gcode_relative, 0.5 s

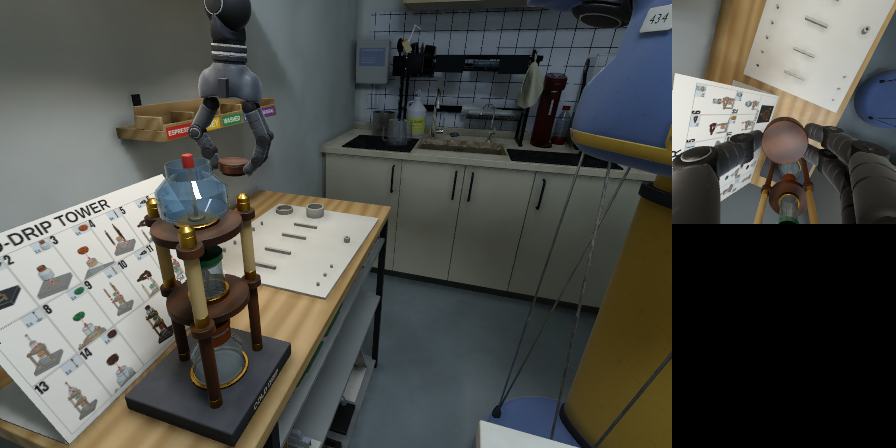R 910 -204 318, 7 -3 -100, -97 25 -7, 49, tips 0 -37 176, 15 35 178, -15 34 178. Base. Camera 873 518 492, -21 -89 -40, -97 23 1

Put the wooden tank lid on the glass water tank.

G91 G1 X18.0 Y98.2 Z60.2 A-0.2 B-0.9 C-0.1 S33.6
